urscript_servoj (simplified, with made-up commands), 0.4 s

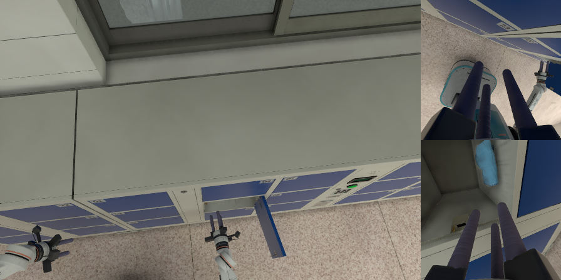R joints 151 123 17 121 -126 -25 66, 606 -416 447, 91 22 -35, -10 -70 -71, 40. L joints 160 68 62 131 -21 -101 -43, 401 196 760, 24 -24 -94, 67 -66 34, 44. Torso joints 269. Camera 343 -408 2153, 37 3 -93, 6 -100 0
right: servoj([2.6282, 2.1444, 0.2904, 2.1052, -2.2009, -0.4323, 1.1460])
right: rq_move(168)
left: servoj([2.7982, 1.1839, 1.0744, 2.2801, -0.3704, -1.7664, -0.7433])
left: rq_move(159)
set_torso([0.269])

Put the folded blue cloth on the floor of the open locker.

right: servoj([2.5831, 1.9733, 0.3568, 2.0611, -1.8773, -0.4716, 1.2749])
right: rq_move(145)
